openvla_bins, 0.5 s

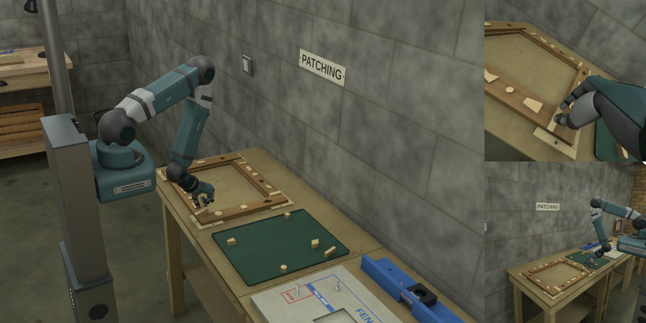R -153 166 1893, -11 77 63, 90 -20 40, 5, tips 15 32 125, 16 61 126, 6 43 74. Base. Camera 1073, 0 -89 -46

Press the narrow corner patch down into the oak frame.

128 137 132 129 128 127 12 128 128 128 128 128 128 128 128 128 128 128 128
